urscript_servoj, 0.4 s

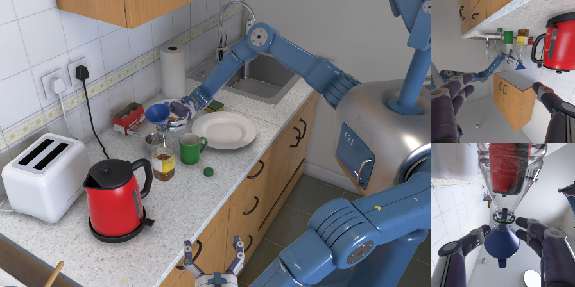R joints 124 55 83 77 -75 113, 635 -378 233, 70 70 12, -69 71 -14, 42, tips 0 -30 146, 12 29 147, -12 29 146. L joints 104 13 62 71 -102 128, 591 105 183, -17 -98 0, 98 -17 1, 100, tips 0 60 145, 12 -58 146, -12 -58 146. Torso joints 799. Camera 765 667 942, -23 -76 -61, -97 26 4
servoj([2.1698, 0.9517, 1.4555, 1.3380, -1.3076, 1.9642]) # right
rq_move(169) # right
set_thumb([0.000, -0.030, 0.146]) # right
set_index([0.012, 0.029, 0.147]) # right
set_middle([-0.012, 0.029, 0.146]) # right
servoj([1.8078, 0.2254, 1.0830, 1.2371, -1.7884, 2.2378]) # left
rq_move(52) # left
set_thumb([0.000, 0.060, 0.145]) # left
set_index([0.012, -0.058, 0.146]) # left
set_middle([-0.012, -0.058, 0.146]) # left
set_torso([0.799])

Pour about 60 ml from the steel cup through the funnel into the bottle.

servoj([2.1819, 0.9205, 1.4655, 1.3662, -1.2979, 1.9656]) # right
set_index([0.012, 0.030, 0.147]) # right
servoj([1.8097, 0.2255, 1.0860, 1.2364, -1.7872, 2.2363]) # left
rq_move(51) # left
